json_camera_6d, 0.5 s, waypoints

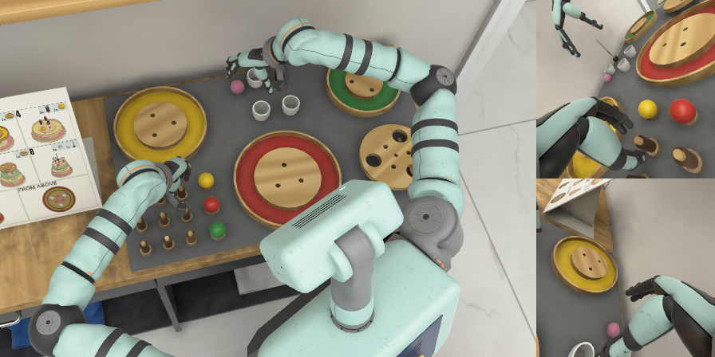R -40 -214 1282, -5 45 89, -90 -41 15, 81, tips 13 -10 103, 18 89 104, 3 90 105. L -195 14 1269, -5 45 89, -37 82 -43, 33, tips 13 -17 105, 20 -62 106, 5 -63 105. Base. Camera 1226, 5 -45 -89
{"right": {"position": [-0.040, -0.214, 1.282], "rotation": [-0.430, 0.797, -0.424, -0.901, -0.405, 0.153], "gripper": 0.081, "thumb": [0.013, -0.010, 0.103], "index": [0.018, 0.089, 0.104], "middle": [0.003, 0.090, 0.105]}, "left": {"position": [-0.195, 0.014, 1.269], "rotation": [0.926, 0.357, -0.122, -0.373, 0.821, -0.433], "gripper": 0.033, "thumb": [0.013, -0.017, 0.105], "index": [0.020, -0.062, 0.106], "middle": [0.005, -0.063, 0.105]}, "base": [0.000, 0.000, 0.000]}

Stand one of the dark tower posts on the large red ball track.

{"right": {"position": [-0.041, -0.214, 1.283], "rotation": [-0.429, 0.797, -0.425, -0.902, -0.404, 0.152], "gripper": 0.081, "thumb": [0.013, -0.010, 0.103], "index": [0.018, 0.089, 0.104], "middle": [0.003, 0.090, 0.105]}, "left": {"position": [-0.194, 0.018, 1.278], "rotation": [0.926, 0.357, -0.121, -0.373, 0.821, -0.433], "gripper": 0.021, "thumb": [0.013, -0.024, 0.105], "index": [0.020, -0.054, 0.106], "middle": [0.005, -0.055, 0.106]}, "base": [0.000, 0.000, 0.000]}
